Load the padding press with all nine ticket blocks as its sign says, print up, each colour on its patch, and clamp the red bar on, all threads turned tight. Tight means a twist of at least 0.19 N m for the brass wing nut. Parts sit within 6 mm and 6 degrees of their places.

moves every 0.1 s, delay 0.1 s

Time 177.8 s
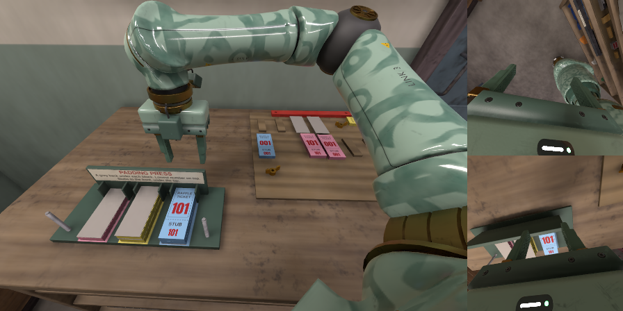C541 R480564325499600500600501497062e554513337 L394582206500600500580500561110e400549136 E463541

R543501536
R543500536500500499500
R543500536
R543501536
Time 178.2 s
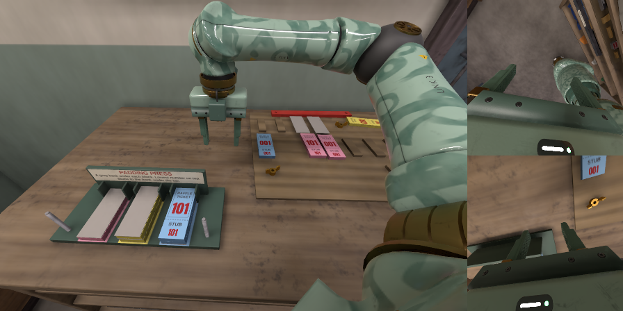C541 R498564341499600500600501497062e572518336 L394582206500600500580500561110e400549136 E463541

R543501536500499499500
R543500536
R543500536
R544501536
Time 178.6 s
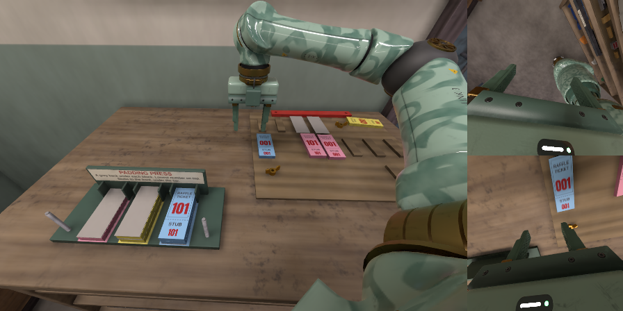C541 R516564357499600499600501498062e585523333 L394582206500600500580500561110e400549136 E463541

R544501536
R543500536
R543500536
R543501536
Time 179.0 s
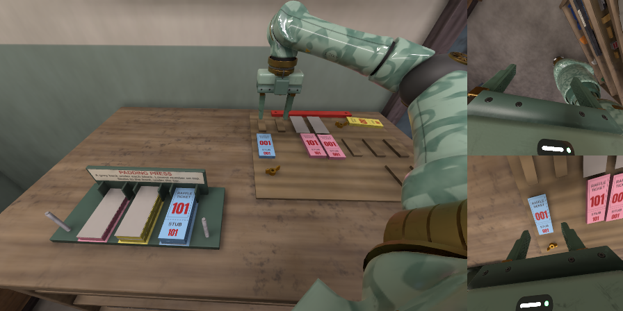C541 R534564373499600499600501498062e591526330 L394582206500600500580500561110e400549136 E463541

R543501536
R543504536
R542508535
R538519531
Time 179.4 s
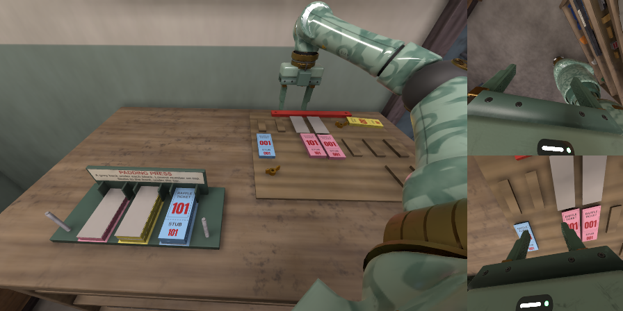C541 R552565389499600499600501498062e591528331 L394582206500600500580500561110e400549136 E463541

R532529526
R520531516
R509526507501499499500
R503515502
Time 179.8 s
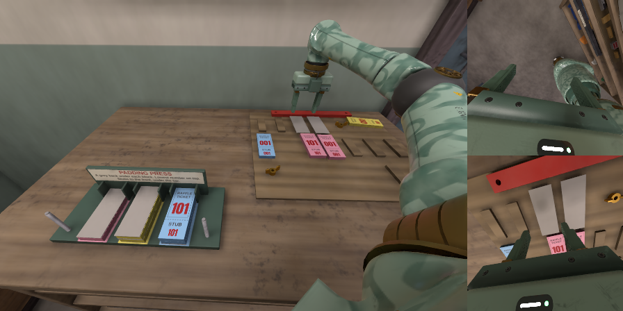C541 R562577398499600499600501498062e590532331 L394582206500600500580500561110e400548136 E463541

R501505501500500499500
hold
hold
R500508500
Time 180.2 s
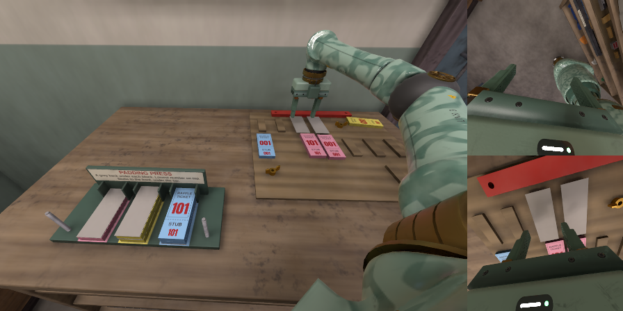C541 R563579399500600499600500499062e589533332 L394582206500600500580500561110e400548136 E463541

R500516500501500500500
R501519500501501500500
R501517500
R500512500
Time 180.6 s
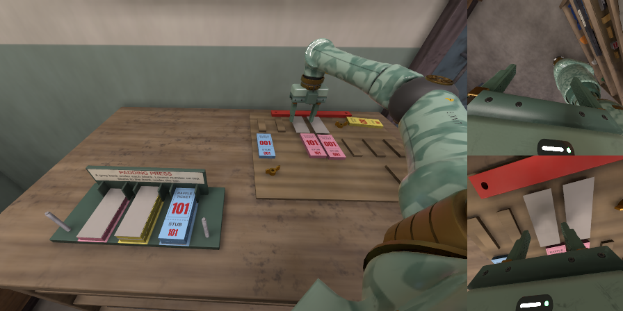C541 R563586399500600500600500498062e590535332 L394582206500600500580500561110e400548136 E463541

R500507500
R500503499
hold
hold
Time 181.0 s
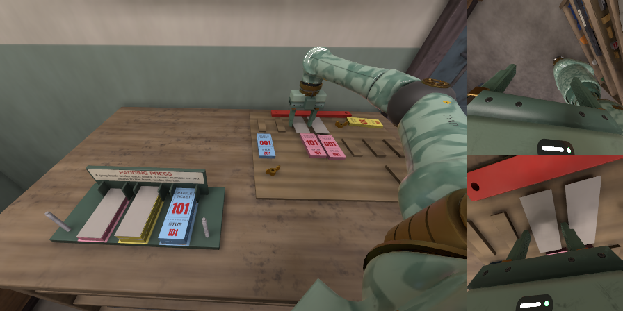C541 R563589399500600500600500498062e590536331 L394582206500600500580500561110e400548136 E463541

R501500500500500500483
hold
hold
hold
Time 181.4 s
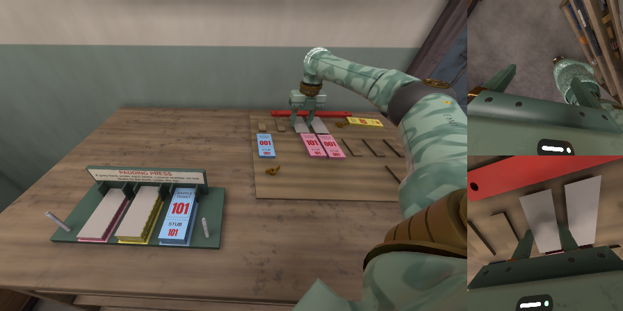C541 R563589399500600500600500498049e590536332 L394582206500600500580500561110e400548136 E463541

hold
R500499500500500500495
R500497500
R500486499
R499472498
R495459495
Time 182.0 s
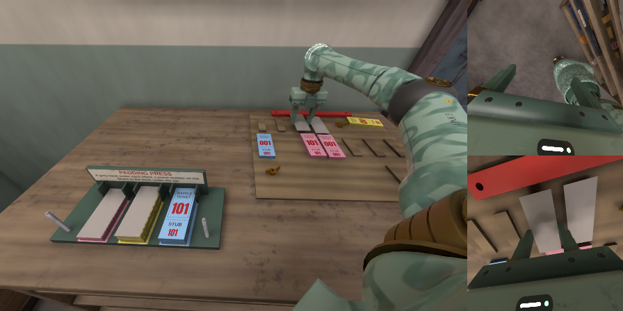C541 R563583399500600500600500498049e590534331 L394582206500600500580500561110e400548136 E463541

R490453489
R482458480
R475467471
R469480464
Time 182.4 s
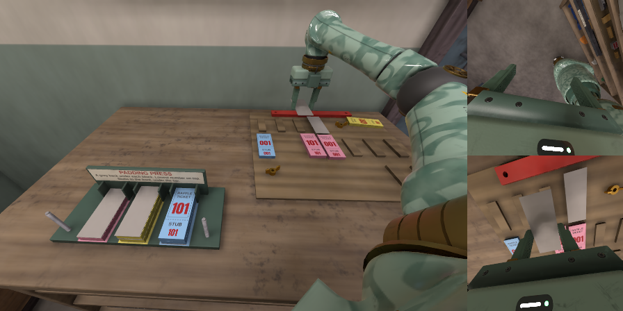C541 R556565390500600501600500498049e592529330 L394582206500600500580500561110e400548136 E463541

R465491460
R464497459e507495496
R464499459e503495498
R463500458499501501500e499496501
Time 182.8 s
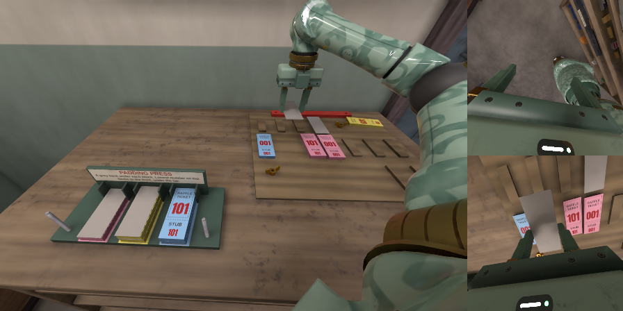C541 R541563373501600501600499498049e595528328 L394582206500600499580500561110e400549136 E463541

R463501458e495496503
R463500458e491493504
R463500458e488492504
R463501458e484490507
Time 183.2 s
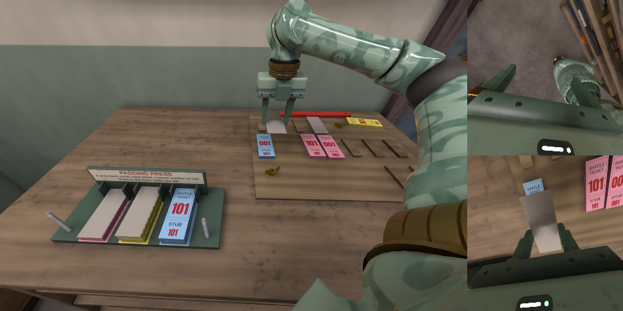C541 R525563355501600501600499497049e591525330 L394582206500600500580501561110e400549137 E463541

R463501458
R463500458499500501500
R463499458
R463500458
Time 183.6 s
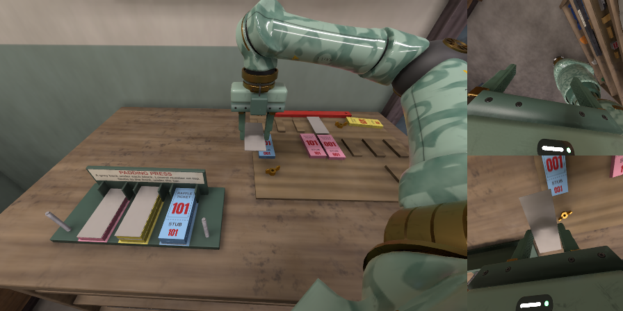C541 R510563337501600501600499497049e581519333 L394582206500600500580500561110e400549136 E463541

R463500458
R463500458
R463500458
R463500458
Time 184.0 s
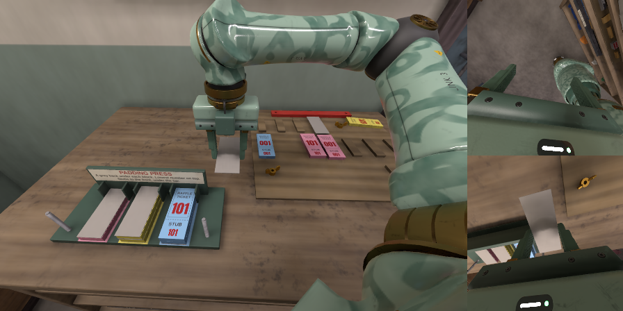C541 R494563319501600501600499497049e564512336 L394582206500600499580501561110e400548136 E463541

R463500458
R463500458499501501500
R464503459
R468514467e455502495
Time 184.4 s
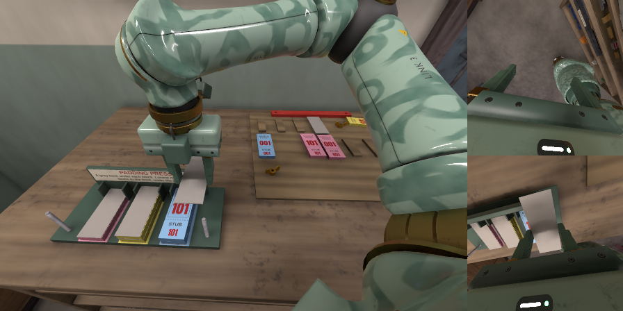C541 R479563301501600501600499496049e543505333 L394582206500600499580501561110e400548137 E463541

R475527477
R486530490
R495526500
R500515503
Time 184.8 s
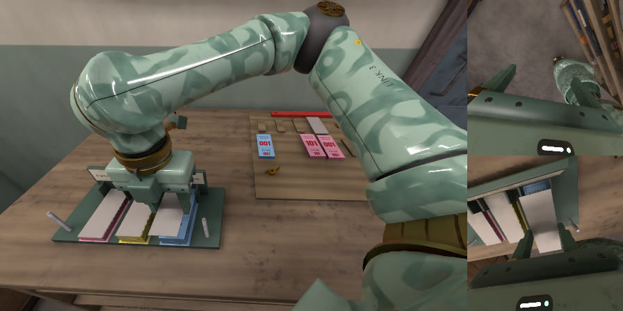C541 R472575296501600500600499496049e533512334 L394583206500600500580500561110e400549137 E463541

R501505501
hold
hold
R500503504
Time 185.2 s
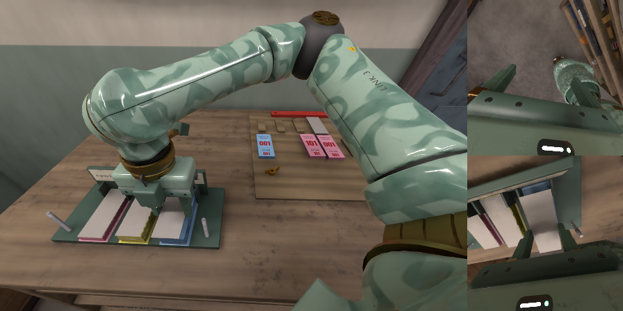C541 R472576296500600500600500496049e533513334 L394583206500600500580500561110e400549137 E463541

R501507509500499500500
R501511508
R500512504
R500510501
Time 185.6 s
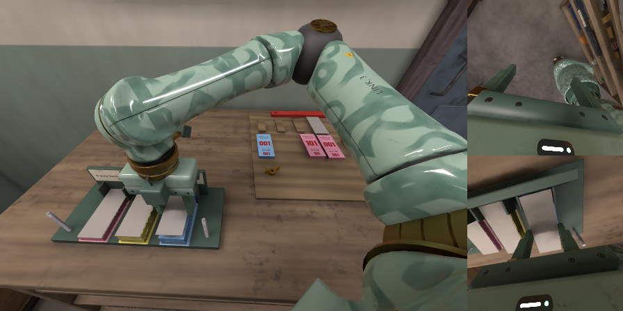C541 R472581299500600500600500497049e534516335 L394582206500600500580500561110e400549136 E463541

R501507500500500501513
R501504500
hold
hold
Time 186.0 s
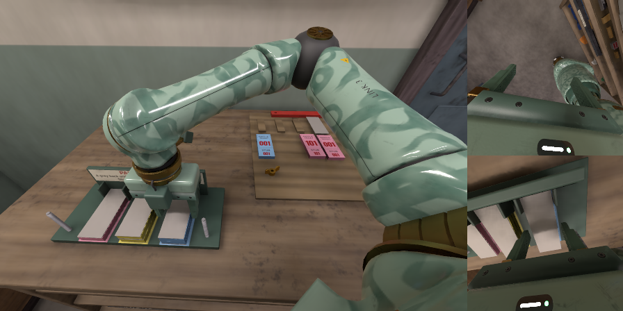C541 R472583300499600500600501497062e534518336 L394583206500600500580500561110e400549136 E463541

R500497499
R501485500
R502472502
R508463510e515482498
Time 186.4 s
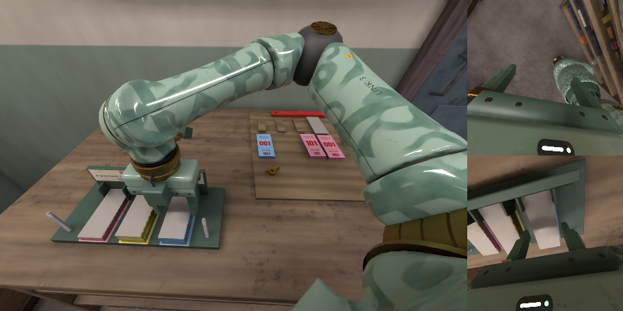C541 R472577300499600500600501497062e536513335 L394583206500600500580500561110e400549136 E463541

R516461518
R525473529
R532487537
R535496541
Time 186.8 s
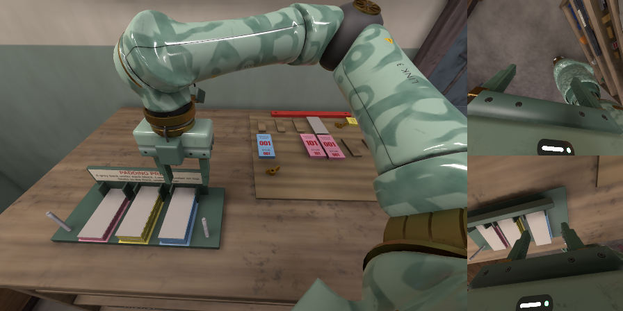C541 R482565312499600500600501497062e551510336 L394582206500600500580500561110e400549137 E463541

R536499542
R536500541501500499500
R535501541
R535501542e533517497
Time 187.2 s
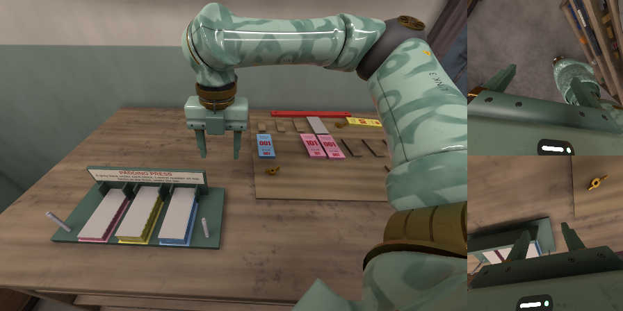C541 R497565330499600500600501497062e570516336 L394582206500600500580500561110e400549136 E463541

R536501542500499499500
R536501542
R535501541
R535504541
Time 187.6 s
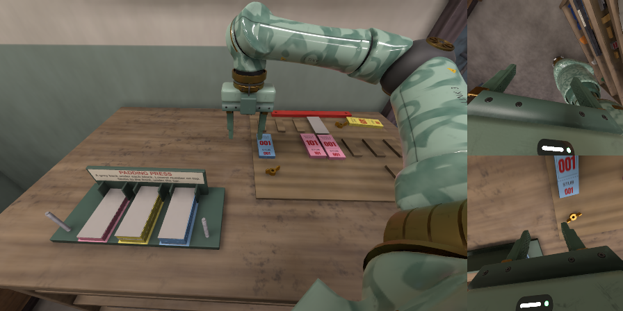C541 R511564348499600500600501498062e582522334 L394582206500600500580500561110e400549136 E463541

R535509540
R532520536
R526529530501500499500
R516530519
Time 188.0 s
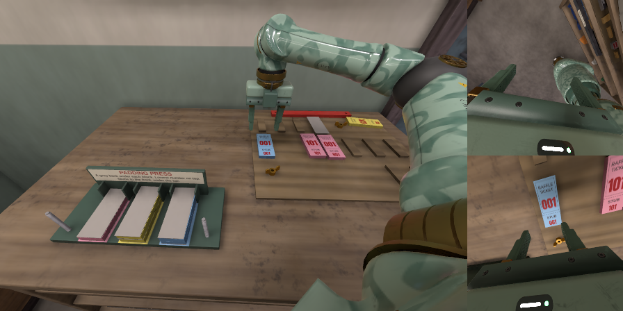C541 R524572364499600500600501498062e589528332 L394582206500600500580500561110e400549136 E463541

R507526508
R502515502
hold
hold
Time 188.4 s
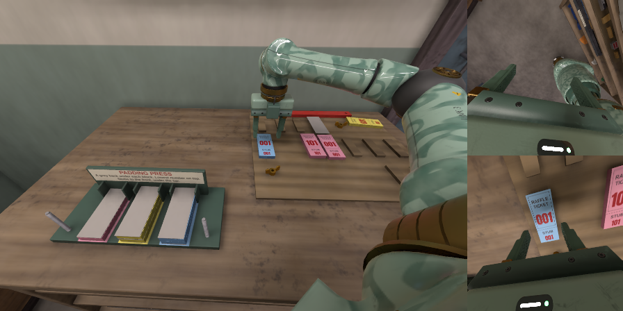C541 R526579366499600500600501498062e590531332 L394582206500600500580500561110e400549136 E463541

hold
R501509500500499499500
R501518499
R501522499
R501519499
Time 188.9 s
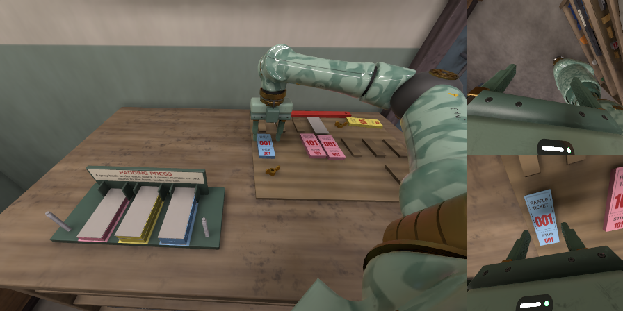C541 R526585366500600500600500499062e590533332 L394582206500600500580500561110e400549136 E463541

R500514499
R500509500
R500504500
hold
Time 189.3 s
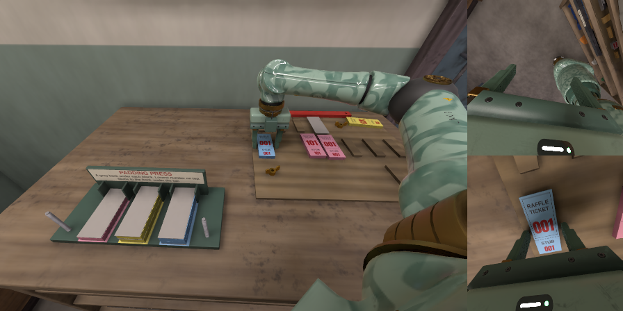C541 R526590366500600500600500499062e590535332 L394582206500600500580500561110e400549136 E463541

hold
R500499500500500500482
hold
hold
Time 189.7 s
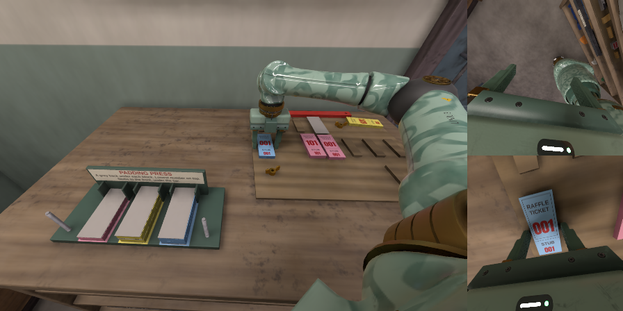C541 R526590366500600500600500499049e590535332 L394582206500600500580500561110e400549136 E463541

hold
R501499499500500500494
hold
R500492500
R500479500
R498465497
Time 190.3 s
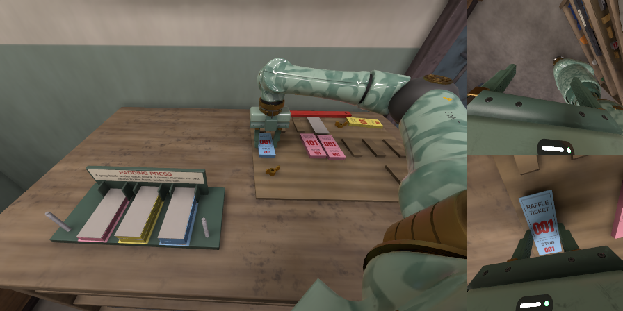C541 R526586366500600500600500499049e590533332 L394582206500600500580500561110e400549136 E463541

R495455493
R489453486
R482459476
R475470467500501500500
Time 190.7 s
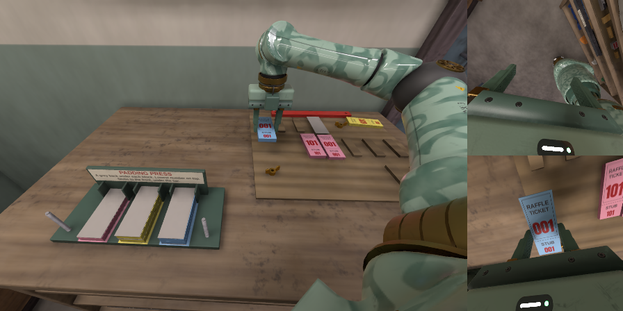C541 R522567360500600501600500499049e587526332 L394582206500600500580500561110e400549136 E463541

R470483461
R468492458
R467497457
R466500456
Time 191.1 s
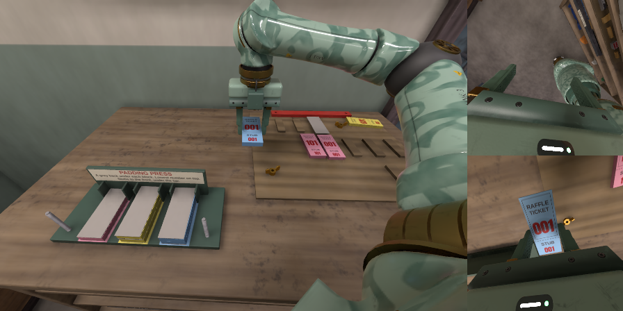C541 R509563342501600501600499498049e579520334 L394582206500600499580500561110e400548136 E463541

R466500456
R467500456
R467500456499501501500
R467500456
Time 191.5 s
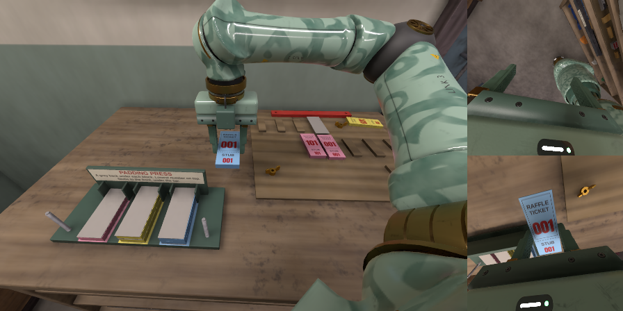C541 R495563323501600501600499497049e565514336 L394582206500600499580501561110e400548136 E463541

R466499456
R466499456
R466500456
R468507461
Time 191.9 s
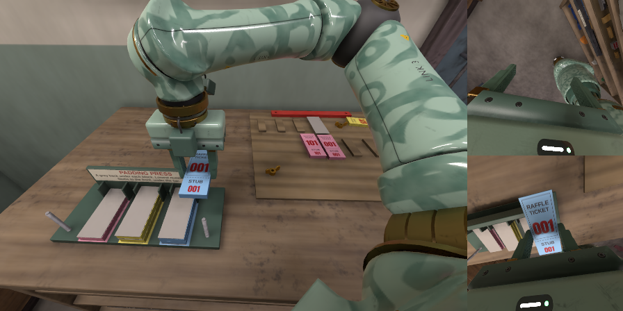C541 R481563304501600501600499497049e546506334 L394582206500600499580501561110e400548136 E463541

R472518468
R480526481
R491527495
R498520502
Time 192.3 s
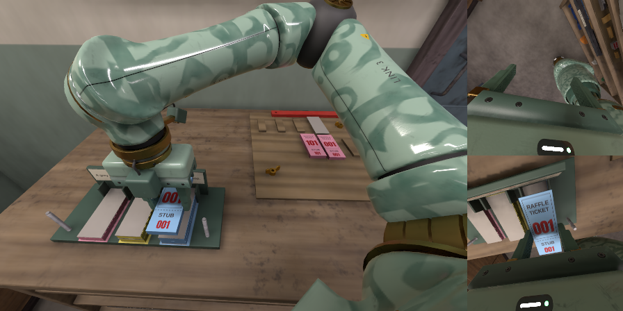C541 R472572296501600500600499497049e534509333 L394582206500600500580500561110e400548136 E463541

R501509502
hold
hold
hold
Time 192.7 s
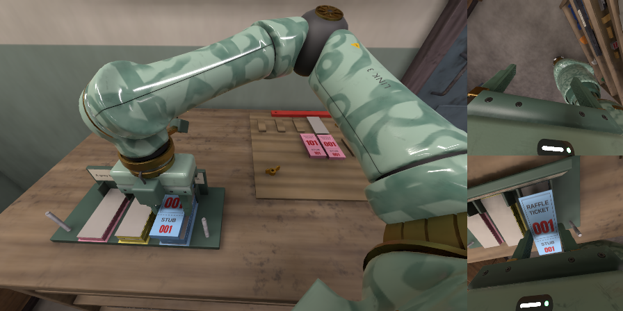C541 R472575296501600500600499497049e534511334 L394582206500600500580500561110e400549136 E463541

R500503505
R500506509500501501500
R500510508
R500513504e500512504
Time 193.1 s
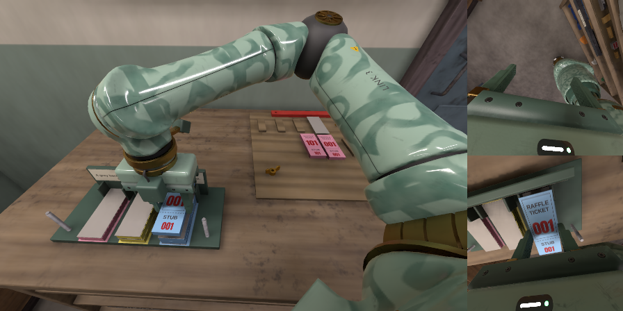C541 R472578299500600500600500496049e535513335 L394582206500600500580500561110e400549136 E463541

R500512501e497513503
R500507500501500500513e499507502
R501503500e500503501
hold
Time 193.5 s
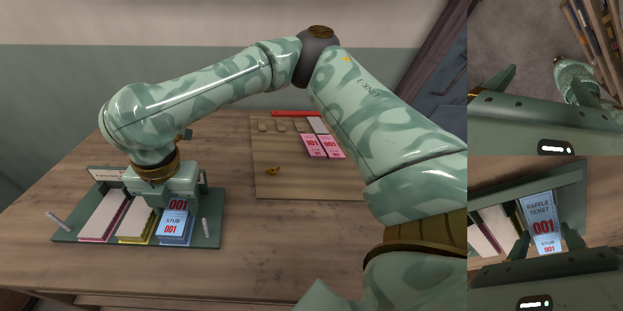C541 R472581300500600501600500496062e534517336 L394582206500600500580500561110e400549137 E463541

hold
R500497500
R501485500
R504471502
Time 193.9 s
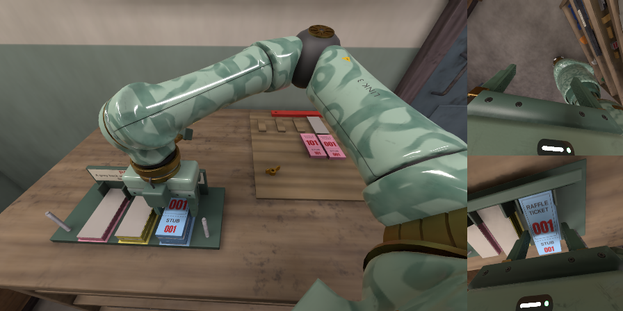C541 R472579300500600500600500496062e535515335 L394582206500600500580500561110e400548136 E463541

R513464511
R524464520
R534476529499499500500
R540489534
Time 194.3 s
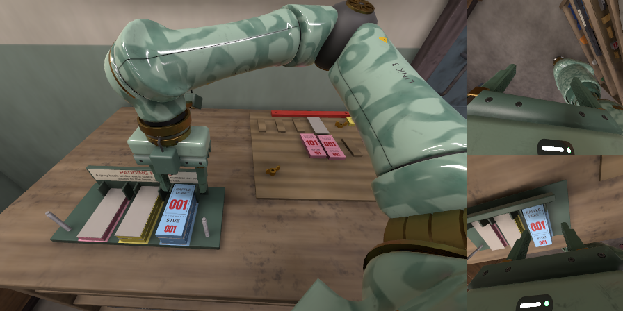C541 R481565308499600500600501497062e549509336 L394582206500600500580500561110e400549136 E463541

R543497535
R544499535
R546501534501499499500
R547501533
